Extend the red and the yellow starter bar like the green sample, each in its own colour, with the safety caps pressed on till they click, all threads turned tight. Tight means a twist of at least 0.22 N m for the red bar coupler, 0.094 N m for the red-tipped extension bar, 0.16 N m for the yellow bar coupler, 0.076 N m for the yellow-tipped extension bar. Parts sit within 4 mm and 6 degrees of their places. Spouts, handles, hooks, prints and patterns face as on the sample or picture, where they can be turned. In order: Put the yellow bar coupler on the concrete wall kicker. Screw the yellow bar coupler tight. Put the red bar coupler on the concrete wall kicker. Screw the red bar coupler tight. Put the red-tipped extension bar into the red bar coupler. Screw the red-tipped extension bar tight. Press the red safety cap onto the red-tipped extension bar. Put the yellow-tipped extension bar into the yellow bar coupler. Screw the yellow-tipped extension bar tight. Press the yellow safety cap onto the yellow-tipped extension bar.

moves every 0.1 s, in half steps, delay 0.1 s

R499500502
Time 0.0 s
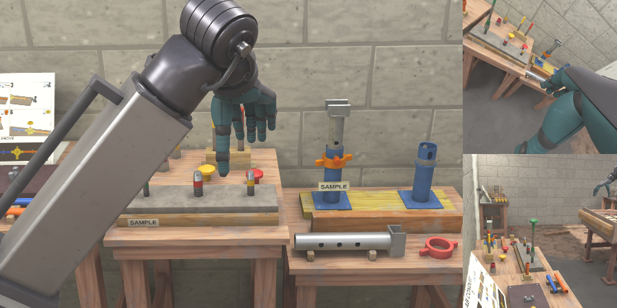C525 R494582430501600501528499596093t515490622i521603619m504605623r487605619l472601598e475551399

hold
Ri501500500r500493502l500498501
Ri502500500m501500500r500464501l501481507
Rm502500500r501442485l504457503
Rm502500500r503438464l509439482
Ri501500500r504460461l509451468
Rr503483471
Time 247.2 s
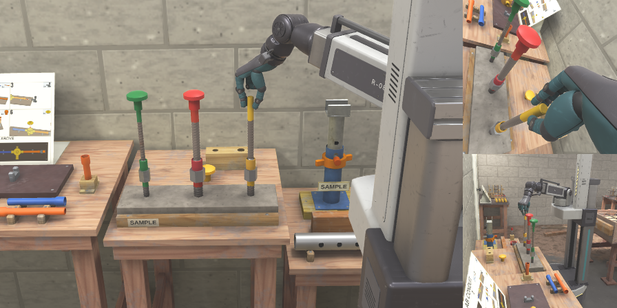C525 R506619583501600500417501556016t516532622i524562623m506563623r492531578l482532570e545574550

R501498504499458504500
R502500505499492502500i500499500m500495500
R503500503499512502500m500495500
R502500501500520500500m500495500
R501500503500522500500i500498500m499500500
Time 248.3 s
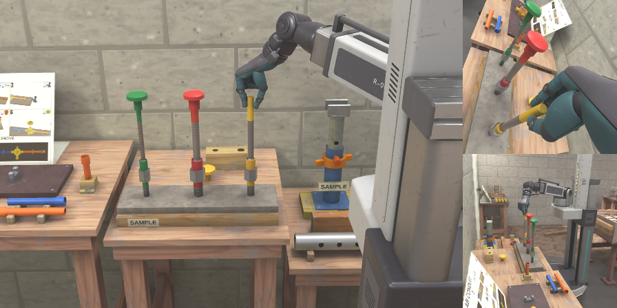C525 R506619583500600501413499549010t515532622i524558622m506556623r492531578l482532570e547574553

R501498503500524500500t502519493i498490497m499490495r500499496l502500496
R501498503500548500500r500499496l502500496
R502500501500568500500t502520492i498490497r500499496l501499496
R502500501500578500500t503522490i498489496m499490495r500499496l501499496
R501498503500582500500t503525489i497488496m499489494r500499496l500499496
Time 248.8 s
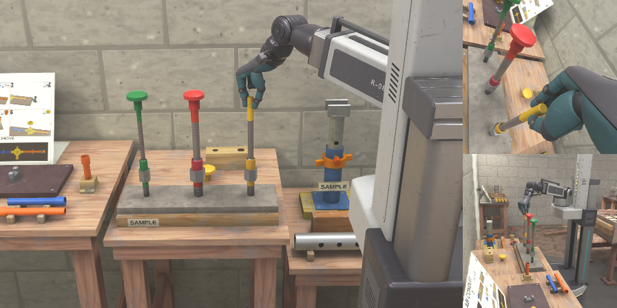C525 R506619583500600500432500574008t515533622i524557622m506555622r492530573l484531563e544574547

R501498503501584498500t504526488i497487495m499488493r500499496
R501498503501584498500r500499496l500500498
R501498503503584499500m500488494r500499496l500501498
R501498503503584499500r500500496
R499498502501584498500
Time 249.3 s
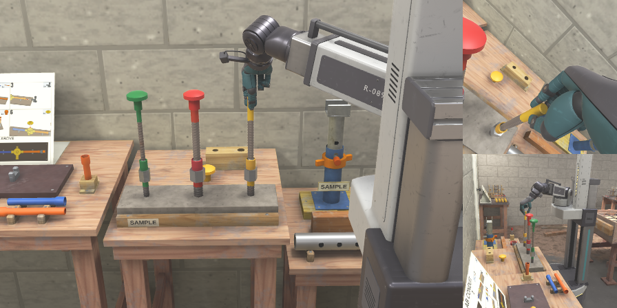C525 R506619583499600500501500600007t515534622i523556622m504554622r492528568l483530558e528574540

R499498502501582498500
R499498504501580498500r500500497l501500500
R499496504498574499500
R499496504498564499500
R499496504498550499500
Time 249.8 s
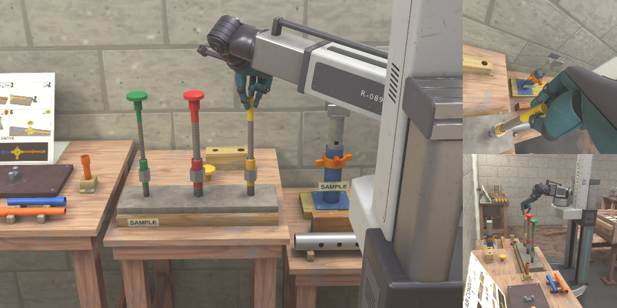C525 R506619583500600501568499574007t514534622i523557622m505555623r492528565l484531557e510574545

R499496504498538499500
R499496504500528500500
R499496504500520500500
hold
hold
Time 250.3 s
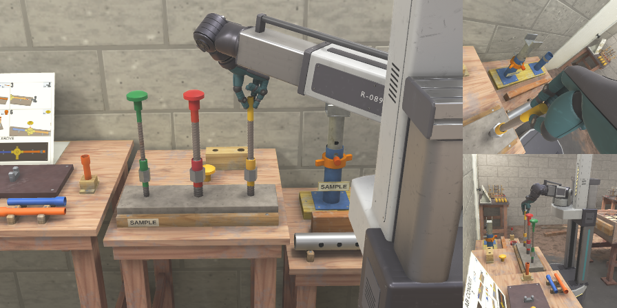C525 R506619583500600501588499547007t514534621i523557622m505556623r492528565l484531556e503574552

R501500503500500500500
hold
hold
hold
R501500503500500500500
hold
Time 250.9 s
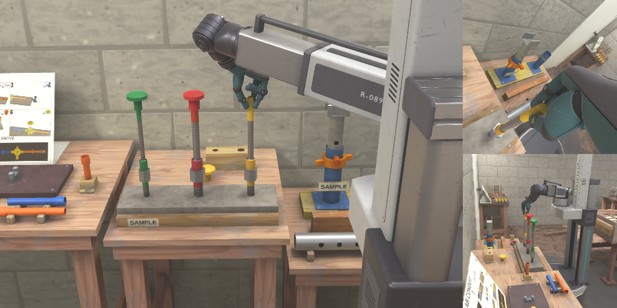C525 R506619583501600501589499546007t514534621i523557622m505555623r492528565l484531556e503574552

hold
Rt504524489i497485495
Rt504523490i497486495
R501498503497500501500t502511496i499493498m500494497r500500499
R499496504497502501500t500501500i501500500m500501500r500500501l501500500
R499496504497502501500t500499500i500501500r499500500l499500500
